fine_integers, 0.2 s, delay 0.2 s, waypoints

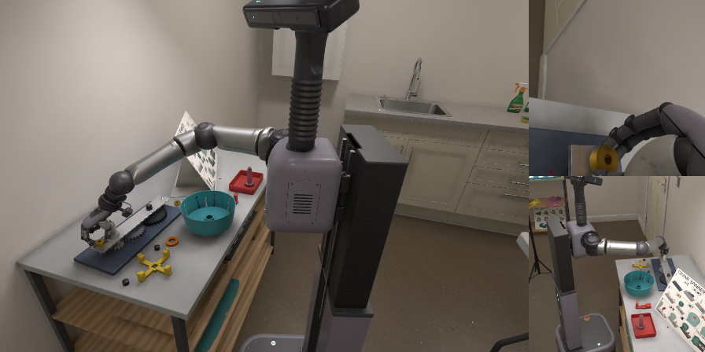R 630 -56 77, -1 1 -100, 88 47 0, 18, tips 12 23 104, 19 54 106, 5 53 105, -9 36 47. Base. Camera 136 623 688, 0 -88 -47, -100 -1 3
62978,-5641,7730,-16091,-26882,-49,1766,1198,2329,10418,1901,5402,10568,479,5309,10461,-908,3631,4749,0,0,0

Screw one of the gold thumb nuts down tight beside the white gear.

62924,-5592,7627,-20860,-23450,15,211,1588,5045,9340,1776,3583,9869,475,4207,10063,-908,3631,4649,-18,16,1
